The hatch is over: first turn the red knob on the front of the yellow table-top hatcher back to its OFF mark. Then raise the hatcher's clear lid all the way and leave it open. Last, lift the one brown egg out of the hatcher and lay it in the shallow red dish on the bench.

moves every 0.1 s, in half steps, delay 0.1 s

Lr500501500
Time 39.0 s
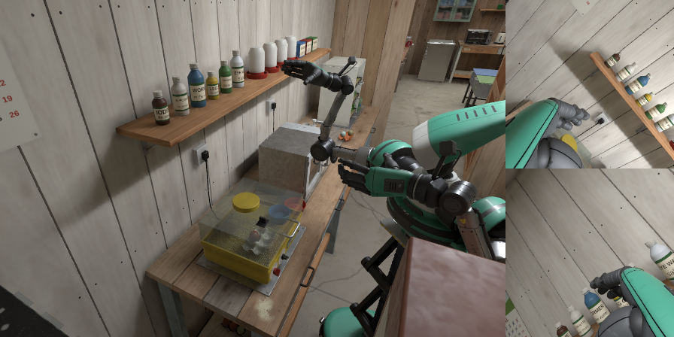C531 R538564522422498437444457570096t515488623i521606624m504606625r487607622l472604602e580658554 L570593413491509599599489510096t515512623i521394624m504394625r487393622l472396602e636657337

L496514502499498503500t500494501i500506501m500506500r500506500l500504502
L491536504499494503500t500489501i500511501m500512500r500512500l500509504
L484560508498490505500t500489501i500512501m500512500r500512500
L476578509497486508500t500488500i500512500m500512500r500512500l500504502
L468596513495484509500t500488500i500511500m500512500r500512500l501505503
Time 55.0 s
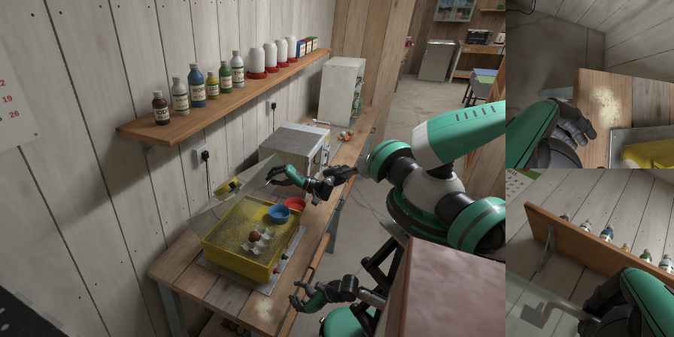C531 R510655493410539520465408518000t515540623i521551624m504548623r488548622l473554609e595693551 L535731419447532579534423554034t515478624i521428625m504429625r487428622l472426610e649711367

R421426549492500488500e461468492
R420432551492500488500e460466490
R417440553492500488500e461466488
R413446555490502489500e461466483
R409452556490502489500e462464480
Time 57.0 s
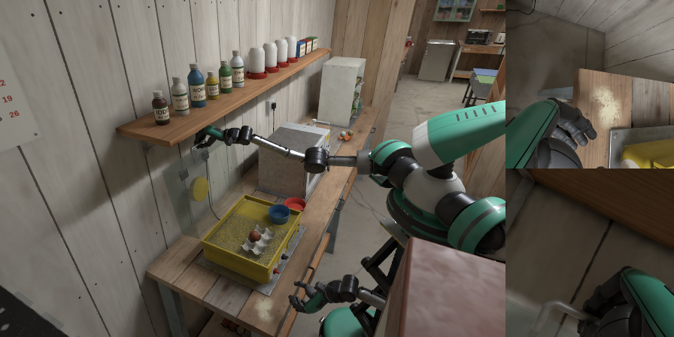C531 R438641532429570509436431534000t516540623i521551624m504547623r488547622l472552609e566657527 L535731419447532579534423554034t515478624i521428625m504429625r487428622l472426610e649711367

L503498501
hold
Rl501499500
R502498508t499509497i500497499
Rt500501500i499500500l499500500
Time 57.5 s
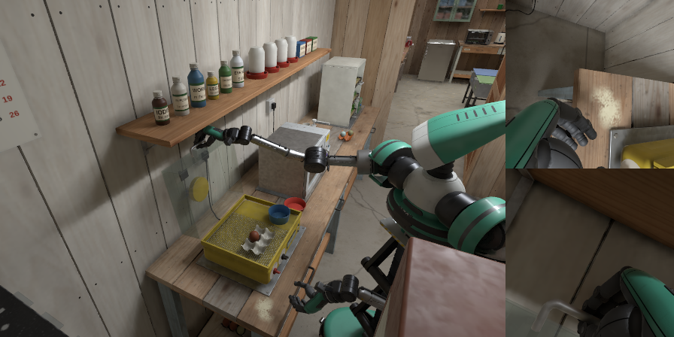C531 R438641532429570509436431534000t515540623i521551624m504547623r488547622l473552609e566657527 L535731419447532579534423554034t515478624i521428625m504429625r487428622l472426610e649711367

R503496507t500499500i500501500m500501500r500501500l499501500
Rt500499500i500502500m500502500r500502500l500502500
R502500504t499500499i500503500m500504500r500503500l500503500
Rt499500499i500504500m500504500r500504500l500504500
Rt499492499i500510500m500512501r500512500l500509500
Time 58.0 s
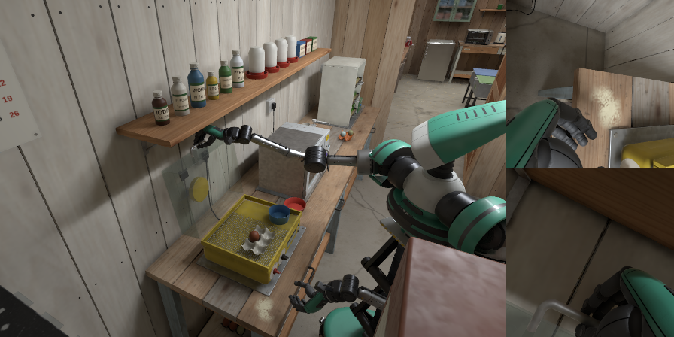C531 R438640533429570510437431534002t516535624i521554624m504551623r488550622l472555609e566657527 L535731419447532579534423554034t515478624i521428625m504429625r487428622l472426610e649711367

Rt499484500i500515501m500514502r500517501l500517501
Rt500479500i500517501m500518502r500520500l499516501
Rt500481501i500520501m500518502r500518500l499518501
Rt500483500i500520500m500519501r500519499l499520500
Rt500485501m500516501r500513500l501516499
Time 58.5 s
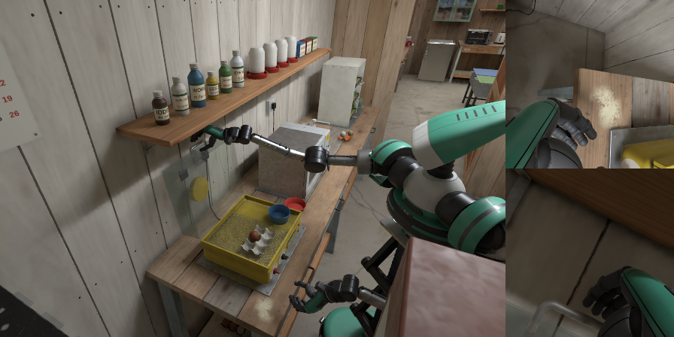C531 R438640533429570509437431534046t515517624i521580626m504576625r488577622l471581610e566657527 L535731419447532579534423554034t515478624i521428625m504429625r487428622l472426610e649711367

Rt500484500m500511500r500511500
Rt500483500m500506500r500506500l501502499
Rt500482499
Rt499481498
Rt499480498
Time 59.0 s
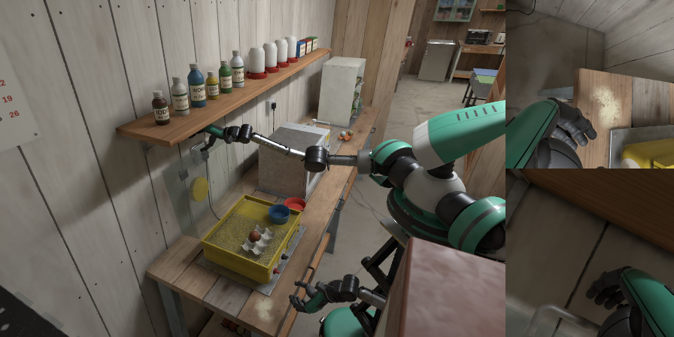C531 R438639533429569509437430534060t516512624i521587625m504587626r487588622l473586610e566656527 L535730419447532579534423554034t515478624i521428625m504429625r487428622l472426610e649711367

Rt499479498
Rt499479498
R499512498t499479498
Rt499478497
R499512498t499478497
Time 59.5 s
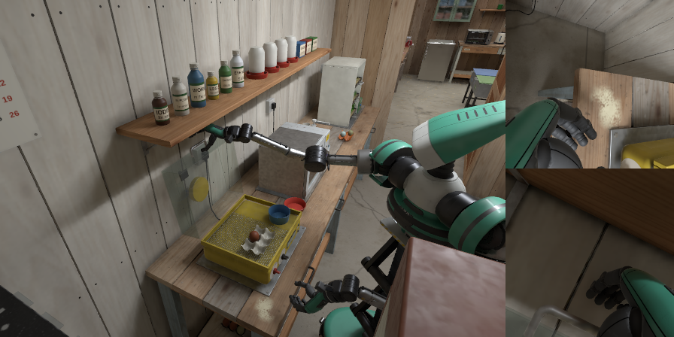C531 R438638533428569509437430534063t515509625i521587625m504587626r487588622l473586610e566656527 L535730419447532579534423554034t515478624i521428625m504429625r487428622l472426610e649711367

R501510497t499477496
R503508496
R506504495
R512502492t499481496
R519496489t499483496
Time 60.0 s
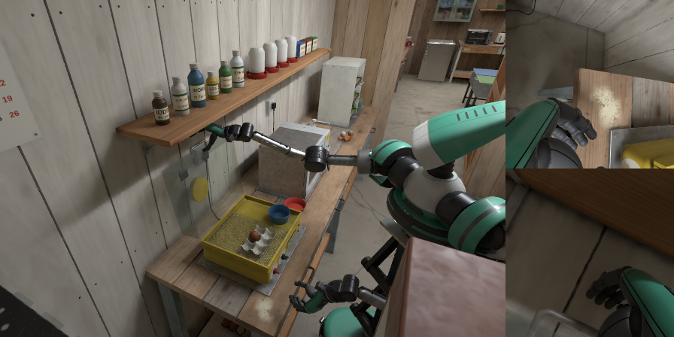C531 R440636531429569509437430534070t515502624i521587625m504587626r487588622l473586610e566657528 L535730419447532579534423554034t515478624i521428625m504429625r487428622l472426610e649711367

R528490484t499486496
R544484477t500491497e513526527
R563482465t500496498e517532536
R584482453t500501500e522540536
R600484446t500511503
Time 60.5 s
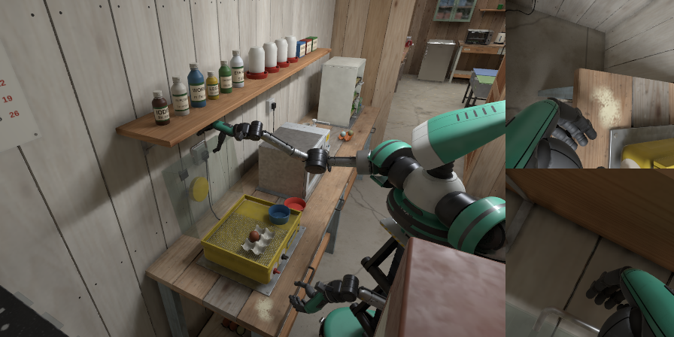C531 R453632524429570510437431534079t515493621i521587625m504587626r487588622l473586610e569665535 L535731419447532579534423554034t515478624i521428625m504429625r487428622l472426610e649711367

R609492439500500496500t500513503
R609504437499502489500t500512503
R600524435499502485500t500506501
R588548434499502480500
R572572432500502478500e506526493
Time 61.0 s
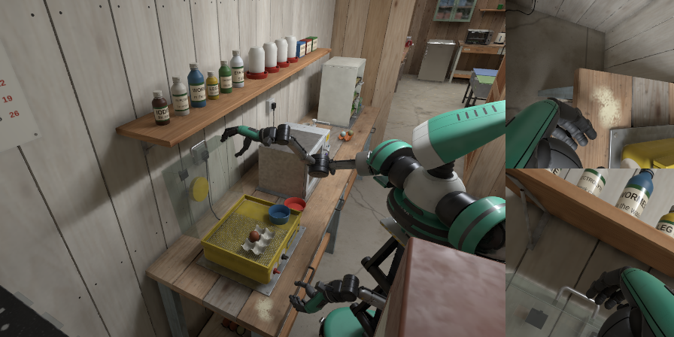C531 R480636508435575510432436535066t515506624i521587625m504587626r487588622l473587610e574674538 L535730419447532579534423554034t515478624i521428625m504429625r487428622l472426610e649711367

R559588434500504478500e506530490
R550596438499504480500
R546600438499502480500
R544602439500502482500
R542604440499502483500
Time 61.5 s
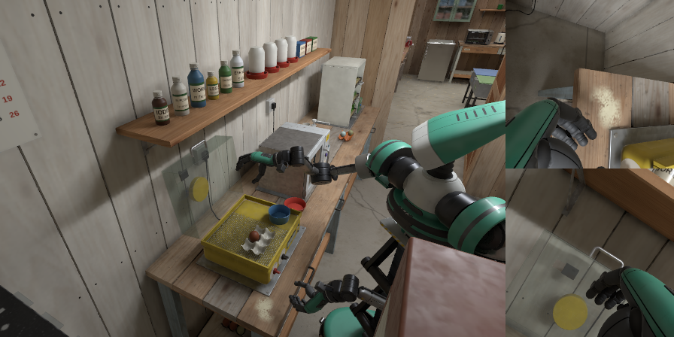C531 R494661492449585512423448537066t515506624i521587625m504587626r487588622l473587610e576683534 L535730419447532579534423554034t515478624i521428625m504429625r487428622l472426610e649711367

R540604443499502483500e515538480
R539606446499502483500e517536479
R532606451500502482500e517536479
R525606459499502480500e518534478
R515600471499504480500e515528480
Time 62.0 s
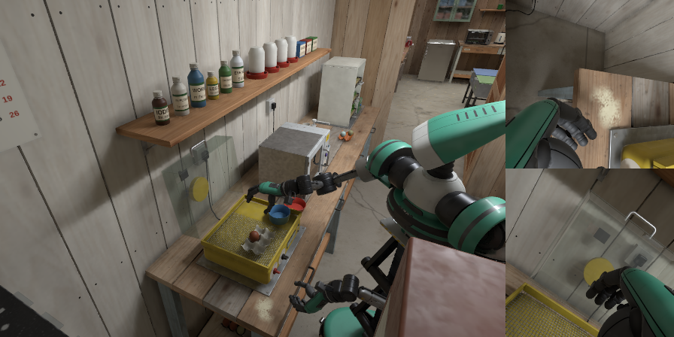C531 R504689478463592512417461539066t515506624i521587625m504587626r487588622l473587610e581693529 L535731419447532579534423554034t515478624i521428625m504429625r487428622l472426610e649711367

R504586485499504483500
R495568494500502487500
R491550500499502489500
R494532501499502494500
hold
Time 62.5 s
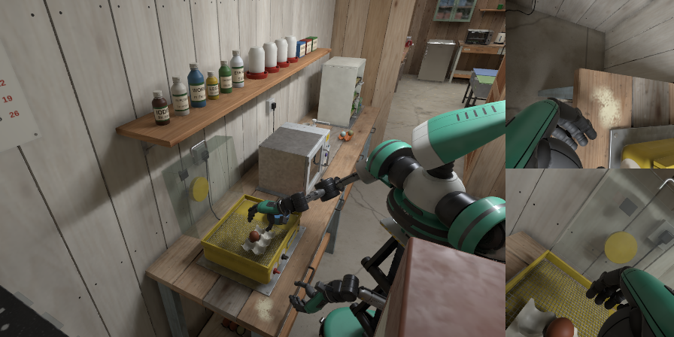C531 R504706476474596512414471542066t515506624i521587625m504587626r487588622l473587610e583697526 L535731419447532579534423554034t515478624i521428625m504429625r487428622l472426610e649711367

hold
hold
hold
hold
hold
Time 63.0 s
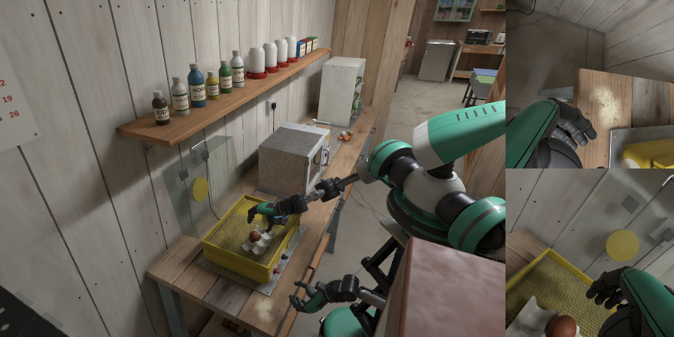C531 R504706477473596512414471542066t515506624i521587625m504587626r487588622l473587610e583697526 L535730419447532579534423554034t515478624i521428625m504429625r487428622l472426610e649711367

hold
R495510504t500505500i500495500m500495500r500495500l499499499
R491522504t500507500i500497500m500498499l499498499
R487534506t500502500m500498500r500499500l499503499
R487540506t500504500i500498500m500499500r500498500l500500499
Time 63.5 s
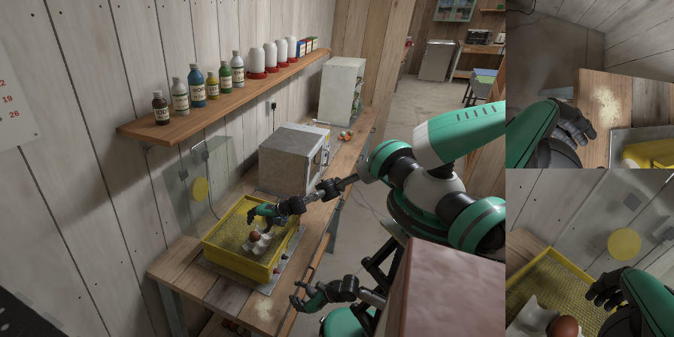C531 R502710477474596512414471542058t515511624i521584625m504584625r488584622l473585610e584698527 L535730419447532579534423554034t515478624i521428625m504429625r487428622l472426610e649711367

R486544507t500510500i500494500m500496500r500499500l500500499
R487542506t500502500i500499500m500499500
R489536505t500498500m500499500
R491528504i500502500
R493522503
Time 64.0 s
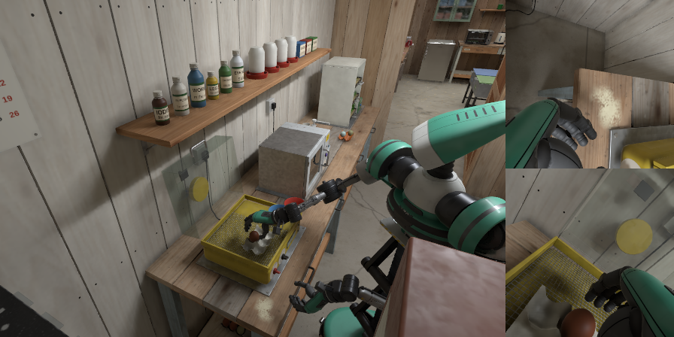C531 R499720479474596513414471542054t515513624i521582625m504582625r488583622l473585609e586700527 L535730419447532579534423554034t515478624i521428625m504429625r487428622l472426610e649711367

R496516502
R498508501t500499500
hold
hold
hold
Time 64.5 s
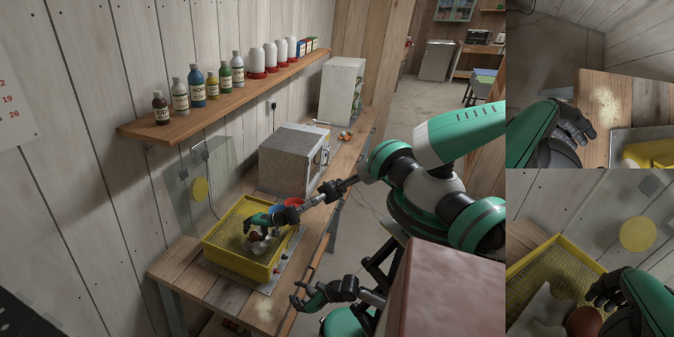C531 R498723479473596513414471542056t515512624i521582625m504582625r488583622l473585609e587701527 L535730419447532579534423554034t515478624i521428625m504429625r487428622l472426610e649711367

Rt500505500i500495500m500495500r500495500l500494500
hold
Rt500505500i500495500m500495500r500495500l500494500
Rt500504500i500495500m500495500r500495500l500494500
Rt500504500i500495500m500495500r500495500l500494500
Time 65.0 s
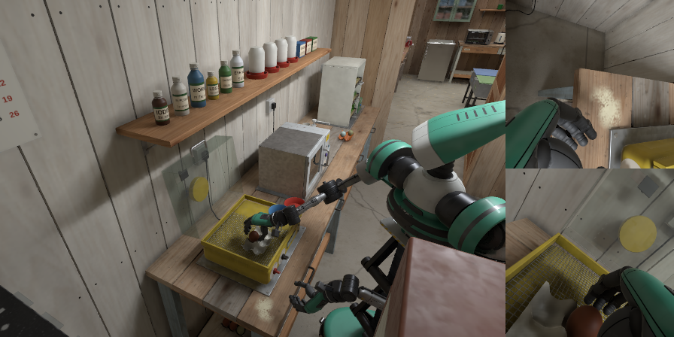C531 R498723479473596512414471542045t515517624i521576625m504576625r488577622l473577609e587701527 L535730419447532579534423554034t515478624i521428625m504429625r487428622l472426610e649711367

Rt500504500i500495500m500495500r500494500l500495500
Rt500499500i500495500m500495500r500494500l500495500
Ri500498500m500495500r500494500l500495500
Ri500501500m500495500r500494500l500495500
Rt500501500i500499500m500499500r500495500
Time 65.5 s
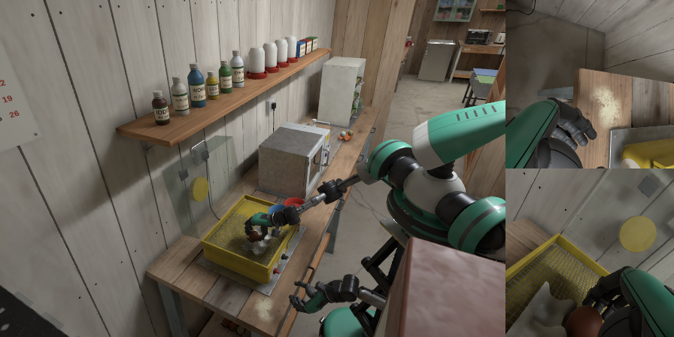C531 R498722479473596512414471542040t515515624i521572625m504569626r488568622l473569609e587701527 L535730419447532579534423554034t515478624i521428625m504429625r487428622l472426610e649711367

Rt500507499i500497499
Rt501509499i500495499
Rt500507499i500497499
Ri500497500m500498499
Rt501507500i500496500
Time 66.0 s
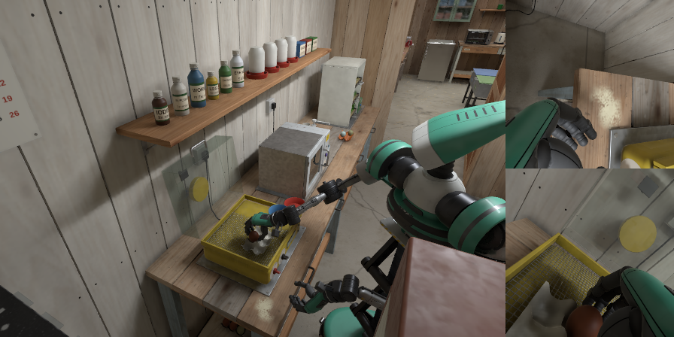C531 R498723479474596512414471542038t515518624i521571625m504570626r488565622l473568609e587701527 L535730419447532579534423554034t515478624i521428625m504429625r487428622l472426610e649711367

Rt501508499m500497499
Rt501510499i500494499m500496499r500499500l500498500
R500496500i499493499r500498500
R500488500t501510499
R500478500e491490504
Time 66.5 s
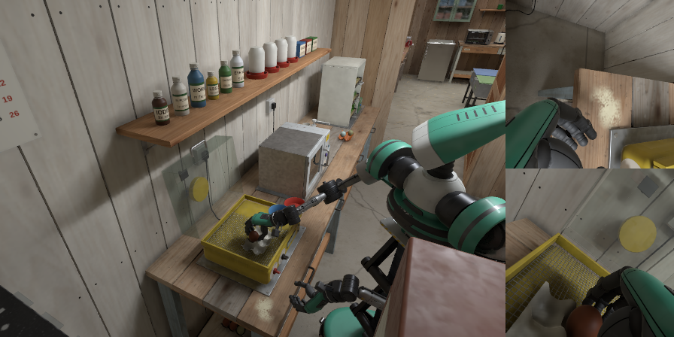C531 R498722479474596512414471542037t515518624i521571626m504569625r488563622l473566609e587701527 L535731419447532579534423554034t515478624i521428625m504429625r487428622l472426610e649711367

R500468500t501511498
R503456505i500493498
R505442511499500498500t501512498i500492498m501496499
R511436528t501513498
R517438554497500499500
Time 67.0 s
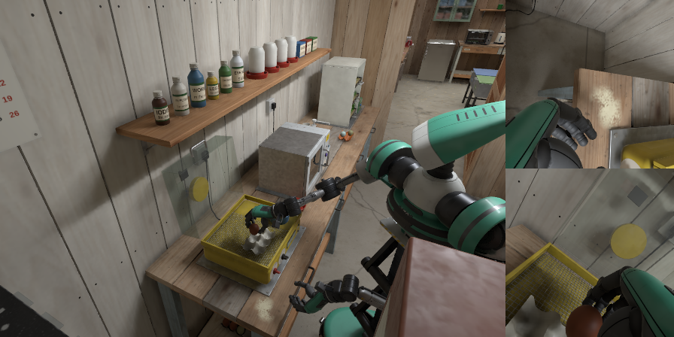C531 R499709482474596512414471542036t515518624i521570626m504569625r488563622l473566609e584697529 L535730419447532579534423554034t515478624i521428625m504429625r487428622l472426610e649711367

R524450579495502498500
R527466594495502498500
R528480600496502497500e540482585
R527488602
R528490604499502498500
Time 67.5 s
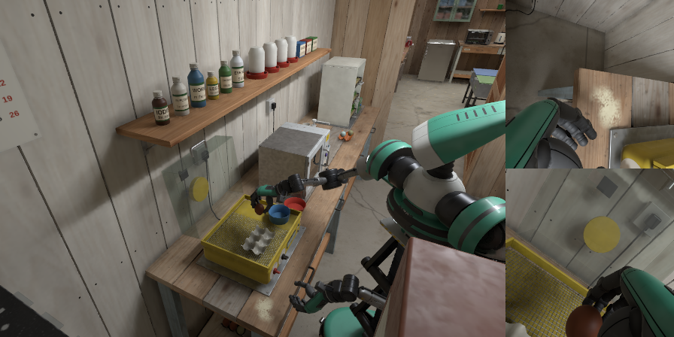C531 R506701505475597509414474544036t515518624i521570626m504569625r488563622l473566609e593693549 L535730419447532579534423554034t515478624i521428625m504429625r487428622l472426610e649711367

R528494604
R527496602500504500500
R526498601503504501500
R529506599
R534520595504502498500
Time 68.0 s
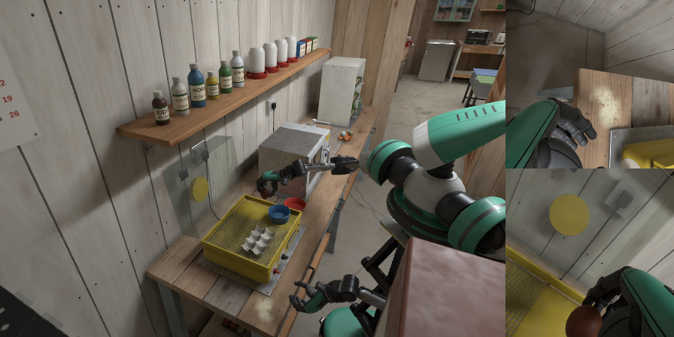C531 R513701532476596510415474546036t515518624i521570626m504569625r488563622l473566609e611686567 L535730419447532579534423554034t515478624i521428625m504429625r487428622l472426610e649711367

R539534588
R547546580504504498500
R559554572
R566558564
R573558556502502499500
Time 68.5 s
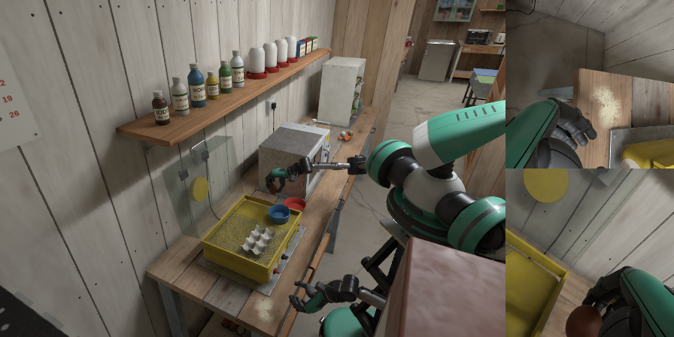C531 R526713552477597511415474547036t515518624i521570626m504569625r488563622l473566609e635693568 L535731419447532579534423554034t515478624i521428625m504429625r487428622l472426610e649711367

R576556548e605516479
R579554540e606504476
R581550535503500501500e603498471
R574542529e594494469
R562538524e575490471
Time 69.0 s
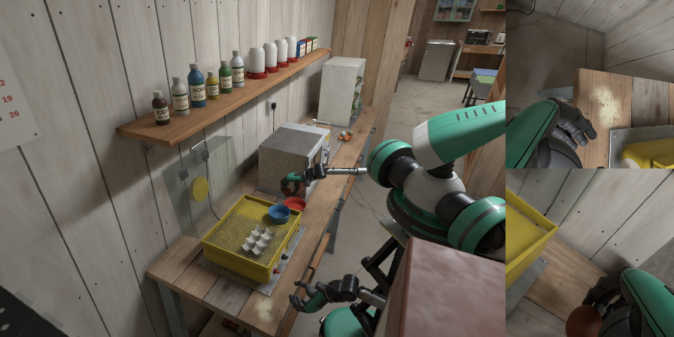C531 R546726563476596513416473547036t515518624i521570626m504569625r488563622l473566609e662694561 L535731419447532579534423554034t515478624i521428625m504429625r487428622l472426610e649711367

R548528517e557490475
R535522512e541490483
R521514508e524494491
R510506502e512496497
hold
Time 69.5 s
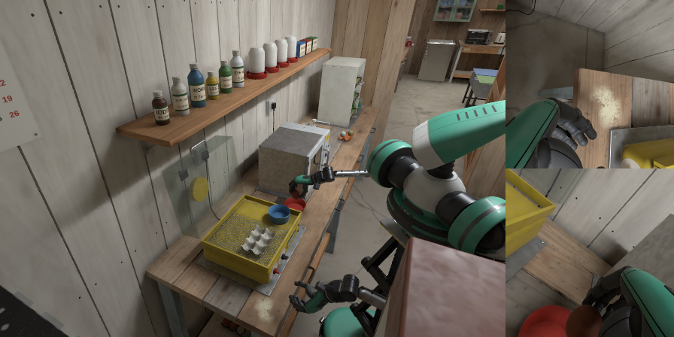C531 R555731566476596513416473547036t515518624i521570626m504569625r488563622l473566609e672692557 L535731419447532579534423554034t515478624i521428625m504429625r487428622l472426610e649711367

R500500500
R500500500
hold
hold
R499500498
